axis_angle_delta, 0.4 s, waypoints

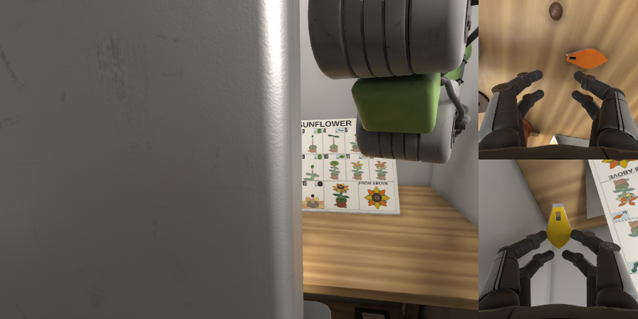R 696 -472 204, 36 -9 -93, 26 97 0, 34, tips 18 -24 147, 18 27 147, -18 14 144, -18 -15 144. L 564 273 65, 0 0 -100, 97 26 0, 48, tips 19 32 147, 18 -32 147, -18 -32 146, -18 32 146. Base. Camera -217 -128 402, 94 24 -26, 23 -97 -7

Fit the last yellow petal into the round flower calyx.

right position: -1.8 2.0 10.8; rotation: 0.00 0.03 1.00 22.4; gripper: 2.0; thumb: 0.0 0.7 -0.2; index: 0.0 -1.0 -0.2; middle: 0.0 0.0 0.0; ring: 0.0 -0.1 0.0
left position: 0.0 0.0 0.0; rotation: -0.90 -0.44 -0.01 0.1; gripper: 4.9; thumb: 0.0 0.1 0.0; index: 0.0 -0.1 0.0; middle: 0.0 0.0 0.0; ring: 0.0 0.0 0.0
base: 0.0 0.0 0.0
